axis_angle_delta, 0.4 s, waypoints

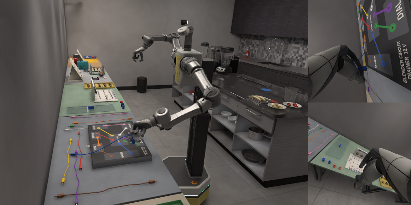R 461 -367 408, -1 7 -100, 100 9 0, 14, tips 16 29 122, 18 72 124, 7 47 80, -11 43 72. L 474 762 125, 43 67 -61, -87 49 -7, 1, tips 18 -38 122, 20 -61 123, 7 -49 67, -11 -46 60. Base. Camera 442 1954 759, -7 -95 -32, -100 5 4

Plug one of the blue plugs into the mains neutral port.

right position: 0.3 -0.2 -0.2; rotation: -0.55 -0.10 -0.83 0.8; gripper: 1.5; thumb: 0.0 -0.1 0.0; index: 0.0 0.0 0.0; middle: 0.0 0.0 0.0; ring: 0.0 0.0 0.0
left position: 0.2 -0.2 0.0; rotation: -0.28 0.76 0.59 0.3; gripper: 0.0; thumb: 0.1 -1.5 -0.5; index: 0.2 1.5 -0.8; middle: 0.0 0.0 0.0; ring: 0.0 0.0 0.0
base: 0.0 0.0 0.1
